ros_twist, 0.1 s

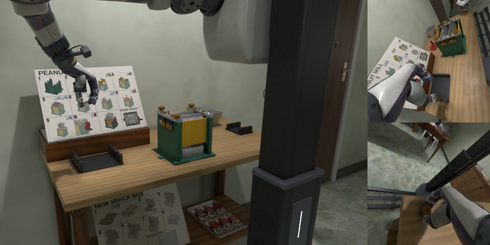R 291 -460 803, 0 -1 -100, -86 51 0, 21, tips 15 28 124, 24 65 125, 6 63 126, -10 41 62, -21 40 56. L 408 389 1048, 0 0 -100, -57 82 0, 33, tips 15 -23 125, 24 -71 125, 6 -71 125, -10 -40 66, -21 -39 59. Base. Camera -586 644 1261, 81 -52 -28, -54 -84 1

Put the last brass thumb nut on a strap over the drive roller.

right_twist: {linear: {x: 0.002, y: -0.003, z: 0.075}, angular: {x: 0.00, y: 0.00, z: 0.00}}
right_gripper: {position: 0.006}
right_thumb: {thumb_x: 0.000, thumb_y: 0.000, thumb_z: 0.000}
right_index: {index_x: 0.000, index_y: 0.000, index_z: 0.000}
right_middle: {middle_x: 0.000, middle_y: 0.000, middle_z: 0.000}
right_ring: {ring_x: 0.001, ring_y: 0.000, ring_z: -0.014}
right_little: {little_x: -0.005, little_y: -0.001, little_z: -0.017}
left_twist: {linear: {x: 0.000, y: 0.000, z: 0.000}, angular: {x: 0.00, y: 0.00, z: 0.00}}
left_gripper: {position: 0.033}
left_thumb: {thumb_x: 0.000, thumb_y: 0.000, thumb_z: 0.000}
left_index: {index_x: 0.000, index_y: 0.000, index_z: 0.000}
left_middle: {middle_x: 0.000, middle_y: 0.000, middle_z: 0.000}
left_ring: {ring_x: 0.000, ring_y: 0.000, ring_z: 0.000}
left_little: {little_x: 0.000, little_y: 0.000, little_z: 0.000}
cmd_vel: {linear: {x: 0.000, y: 0.000}, angular: {z: 0.00}}
